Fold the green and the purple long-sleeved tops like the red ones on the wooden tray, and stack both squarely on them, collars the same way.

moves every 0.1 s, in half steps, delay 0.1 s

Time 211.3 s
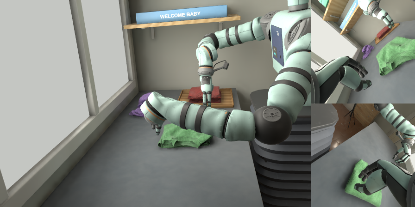C519 R546596524506598519469520407016t513524604i518553606m504554605e565545606 L492597468494594534515535408016t513475604i518446605m504446605e562569402

R516498577485504505500
R517498575485504505500
R517496573485504505500
R517496568485502505500
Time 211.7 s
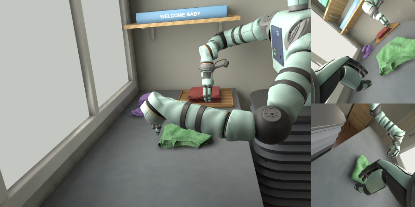C519 R549596540502600506466507406016t513524604i518553606m504554605e583547624 L492597469494594534515535408016t513475604i518446605m504446605e562569402

R512498552490502503500
R507498533495502502500
R503498516
hold
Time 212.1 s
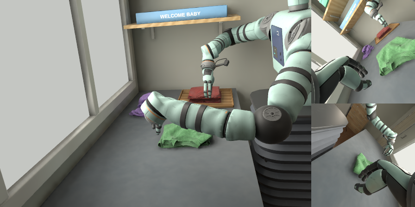C519 R551596550499600499464499407016t513524604i518553606m504554605e597544633 L493596469494594534515535408016t513475604i518446605m504446605e562569402

hold
R503498499
hold
R503498499498500499500
Re506526496
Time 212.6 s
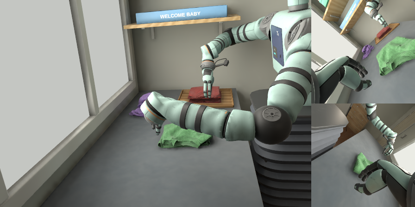C519 R551596550500600500464500407016t513524604i518553606m504554605e597544634 L492597469494594534515535408016t513475604i518446605m504446605e562569402

Re516558491
Re522580483
Re524590475
Re524592466
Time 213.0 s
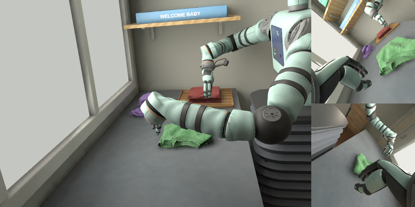C519 R551596550500600499465499407016t513524604i518553606m504554605e600555632 L492597469494594534515535408016t513475604i518446605m504446605e562569402

Re522592455
Re519592445
Re516580442
Re508546462
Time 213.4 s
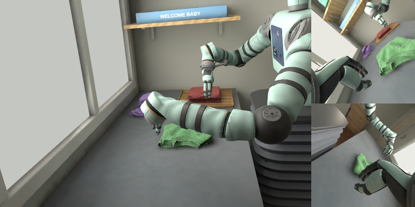C519 R551596550500600498464498407016t513524604i518553606m504554605e606575623 L493597469494594534515535408016t513475604i518446605m504446605e562569402

hold
hold
hold
R500496494500502500500t500494500i500506500m500506500 L502498505498502499500t500506500i500494500m500494500
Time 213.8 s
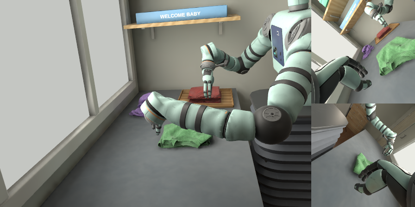C519 R551596550500600499464499407016t513524604i518553606m504554605e607581618 L492597469494594534515535408016t513475604i518446605m504446605e562569402

R497496484500506500500t500491500i500510500m500510500 L503498510496504499500t500510500i500490500m500490500
R493498467500510500500 L504498517494504500500
R489498455502516501500e472518468 L506498524494506500500
R485500443502520501500 L508498531492508499500
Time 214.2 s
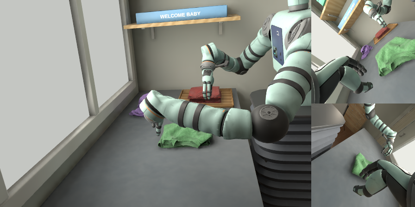C519 R550596546500600499460499408032t513517604i518561606m504562605e604581616 L493597471495595532514532406032t512483604i518438605m504438605e560569403

R483500433499522502500 L508500535490510498500
R481502433499524502500t500499500 L507502537489508500500
R482504435500524500500e464520442 L507502539489508500500
R483504438500522500500e470518439 L507504537489508500500
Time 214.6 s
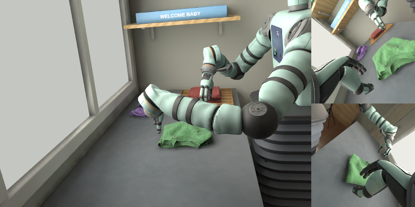C519 R546597532500600500445500416035t513516604i518563606m504564605e596585606 L494598478498597525508525404036t512485604i518436605m504436605e556568407

R484504440499520502500e473516441 L508508535489508500500
R485506443499518502500e476514444 L508510535490506498500
R484508447499518502500e478512445 L509510533490506498500
R485508449499516502500e484508447 L507510533489506500500
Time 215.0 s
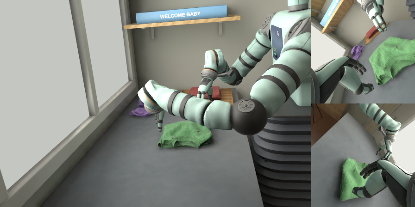C519 R542599519500600500433500426036t513515604i518563606m504564605e589589593 L495600486500599517502517402036t512485604i518436605m504436605e551567412

R486510452500516500500 L507512533491504501500
R487510455500514500500 L509514531491502501500
R487512456499512502500e480494467 L510514530491502501500
R487516461499512502500e473484481 L508516529491502501500
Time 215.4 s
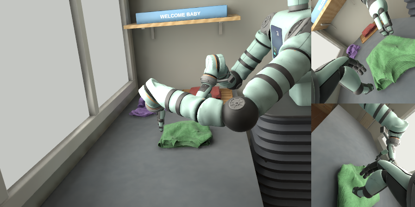C519 R538602508500600501424501435036t513515604i518563606m504564605e586590581 L496604492501600510499510400036t512485604i518436605m504436605e548567418

R486520463499512502500e471480487 L506520530491500501500
R488532465499510502500e477484487 L506528528489500500500
R488546470500508500500e492496482 L507536526491500501500
R493552480500506500500e507508488 L506540517496500500500
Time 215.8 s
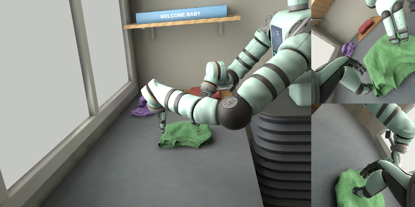C519 R534608499500600501419500442036t513515604i518563606m504564605e581587577 L497610498501600502498502400036t512485604i518436605m504436605e546568424

R501552492 L506544507497500501500
R502546501 L503542503
R501538503 L502536501
R503528503 L502524501
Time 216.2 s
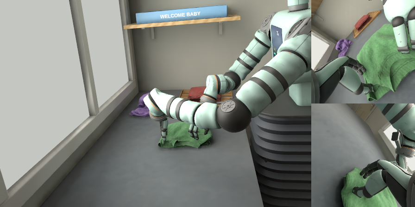C519 R533619496500600501417500444036t513515604i518563606m504564605e583589575 L498620500500600500498500400036t512485604i518436605m504436605e547572427

R502516501 L502514501
L503508499
R501506503
hold
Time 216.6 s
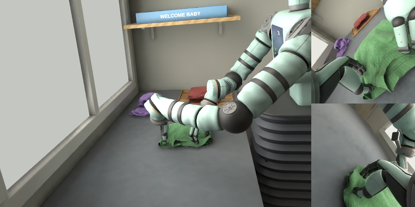C519 R533623496500600501417500444036t512515604i518563606m504564605e584590575 L498623501500600500498500400036t512485604i518437605m504436605e548574429

Rt500499501i500501500
Lm499500501
Lt501500501
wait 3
Li500499501
Rm500500501 Lm500499500
Lm501499500
Rt500498500i500500499
Lt500501499
hold
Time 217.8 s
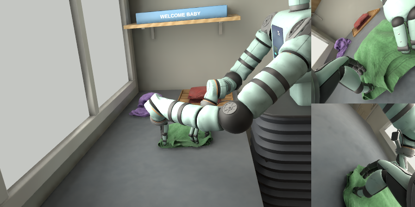C519 R533623496500600501417501444036t513515604i518564605m503564606e583590575 L498623500500600501498501400036t513485605i518437606m504436605e548574429

Rt500498501
hold
Ri500500501
Rm500500499
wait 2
Lt500500501
hold
Lm499500500
hold
Rt500497500m500500501 Li500498500
